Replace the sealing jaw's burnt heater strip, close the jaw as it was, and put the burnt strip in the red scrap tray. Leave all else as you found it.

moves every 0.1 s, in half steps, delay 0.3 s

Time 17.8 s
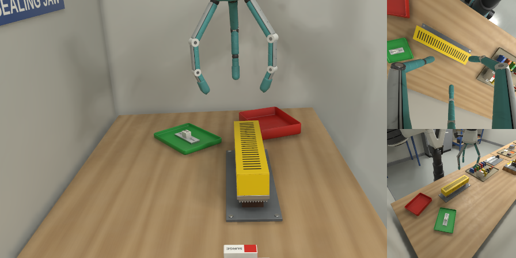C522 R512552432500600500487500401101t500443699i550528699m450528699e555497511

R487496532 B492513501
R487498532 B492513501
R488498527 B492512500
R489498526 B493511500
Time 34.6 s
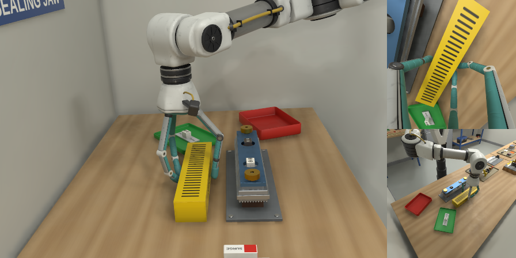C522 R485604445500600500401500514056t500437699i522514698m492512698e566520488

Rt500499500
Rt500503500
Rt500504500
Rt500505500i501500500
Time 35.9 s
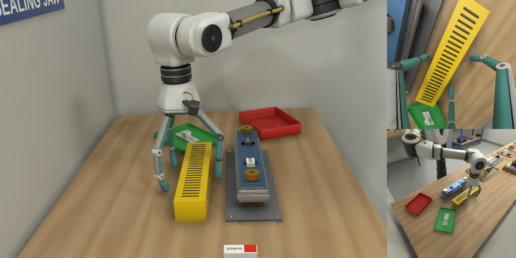C522 R486604445500600500401500514114t500432699i553530699m447530699e566520488

R502462499
R503440498500502500500t500502500i498499500m501499500
R513422488500516500500t500507500i493496500m506497500
R530416473500538500500t500512500i489494500m511494500
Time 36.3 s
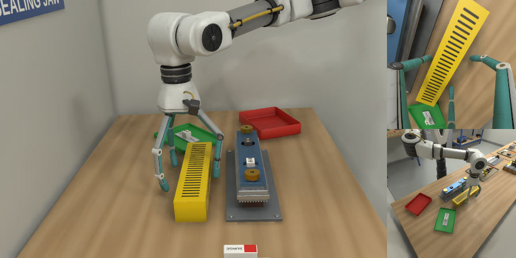C522 R486603445500600500401500514110t500437699i553530699m447530699e566519489

R548420454500566500500t500513500i489494500m511494500e512472519
R567432440500590500500t500513500i489494500m510494500e510480517
R584448425499610498500t500512500i490494500m510494500e513490518
R594458415500622500500t500512500i490494500m510494500e514502515
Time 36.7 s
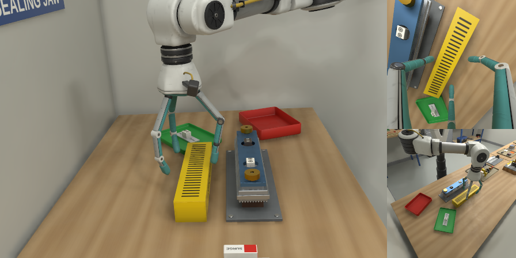C522 R487592444500600500402500521096t500445699i546527699m453527699e567515490

R598468411499628498500t500512500i490494500m510494500e509504508
R600476410499628498500t500512500i490494500m510494500
R587488420499612498500t500501500i499500500m501499500
R569502436499588498500t500510498i487492497m514492497
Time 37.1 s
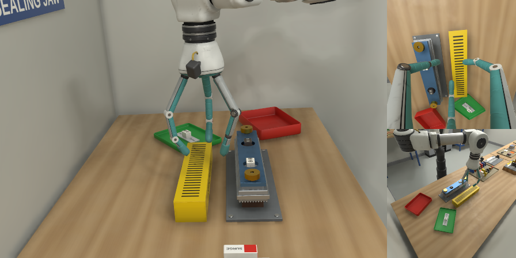C522 R499583433500600500430500571065t500461699i533519699m466520699e569513493

R546512458500558497500t500502500i498499500m502499500
R524516479t500504501i497498501m504498501
R510512490500512500500t500506499i493496499m508496499
R503508498t500520494i475486491m526485491
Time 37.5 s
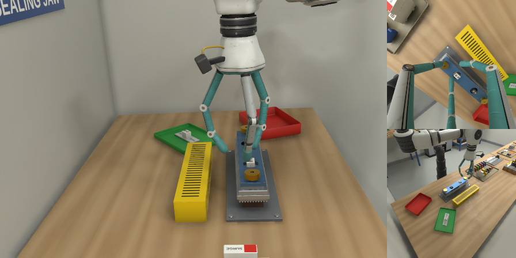C522 R514580420500600500488500599045t500470699i525514699m474515699e569514493

R502506499t500499500i501501500m499501500
Ri510506503
Rt500488504
hold
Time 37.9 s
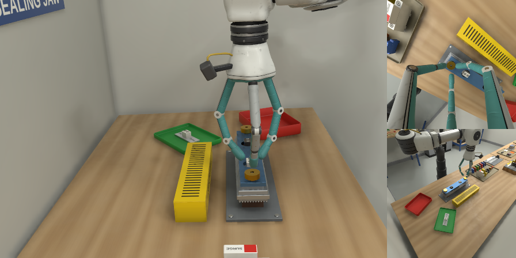C522 R517583417500600500501500600016t500483697i511507696m489507696e569516493

hold
R504510495500506500500
R502524493500510500500
R504534495
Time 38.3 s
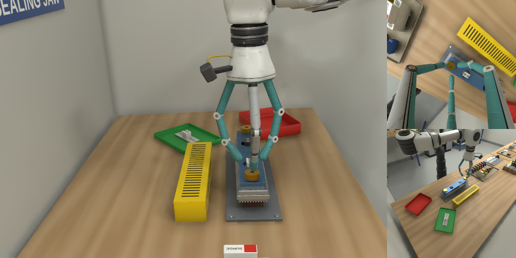C522 R517583417500600500501500600036t500475700i521512699m479512699e569517493

R502534496500506500500
R502526496
R502518496t500503500i498499500m502499500
R500508497t500505500i497498500m504498500
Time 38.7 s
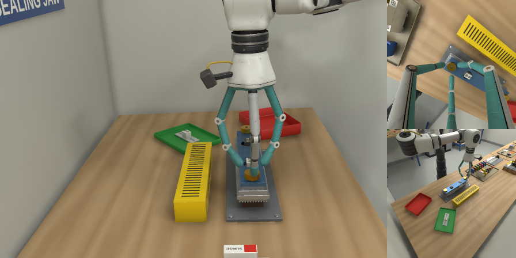C522 R517587417500600500505500600036t500475700i521512699m479512699e569519492

Rt500505500i497498500
R502500499t500505500i497498500m503498500
Rt500505500i497498500m503498500
Rt500501500i497498501m503498501
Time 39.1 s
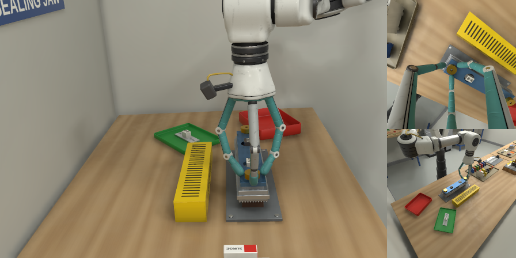C522 R517591417500600499506500600032t500478700i520511699m481512699e570521492

Ri501500500m499500500
Rt500506498i495497498m504497498
Rt500511497i490495496m510494496
Rt500513496i486493495m514492495
R503498498501492502500
